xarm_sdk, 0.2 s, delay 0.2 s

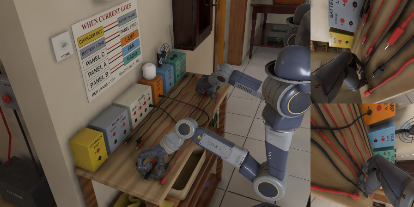R 476 -325 2, 1 -55 -84, 100 1 1, 1, tips 17 35 106, 18 58 107, 7 44 72, -10 41 64, -21 39 58. L 475 309 0, 0 54 -84, -100 0 0, 8, tips 17 -31 106, 18 -63 107, 6 -44 74, -10 -40 66, -21 -39 59. Base. Camera 61 919 757, 43 -74 -52, -88 -46 -7
right.set_servo_cartesian([475.9, -325.2, 1.8, 179.4, 33.1, 90.0])
right.set_gripper_position(7)
right.move_thumb(16.8, 34.9, 106.1)
right.move_index(18.4, 57.8, 107.5)
right.move_middle(6.7, 43.6, 72.2)
right.move_ring(-9.8, 40.5, 64.2)
right.move_little(-21.5, 39.0, 57.9)
left.set_servo_cartesian([475.1, 308.9, -0.2, 179.9, 33.0, -90.1])
left.set_gripper_position(70)
left.move_thumb(17.0, -30.7, 106.4)
left.move_index(17.7, -63.4, 107.4)
left.move_middle(6.4, -43.9, 74.5)
left.move_ring(-9.9, -40.0, 66.1)
left.move_little(-21.2, -39.2, 59.4)
base.move(0.0, 0.0, 0.0)

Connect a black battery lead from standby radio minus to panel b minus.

right.set_servo_cartesian([479.8, -324.3, 10.4, 179.9, 33.0, 90.4])
right.set_gripper_position(0)
right.move_thumb(19.8, 54.9, 94.1)
right.move_index(22.6, 37.6, 94.7)
right.move_middle(6.7, 43.6, 68.2)
right.move_ring(-9.8, 40.1, 59.7)
right.move_little(-20.3, 39.9, 54.2)
left.set_servo_cartesian([475.3, 308.9, -2.4, 179.7, 33.0, -90.2])
left.set_gripper_position(84)
left.move_thumb(17.5, -30.5, 107.1)
left.move_index(17.7, -64.1, 107.5)
left.move_middle(6.4, -43.6, 74.1)
left.move_ring(-9.9, -40.1, 66.1)
left.move_little(-20.9, -39.1, 59.4)
base.move(0.0, -0.1, 0.0)
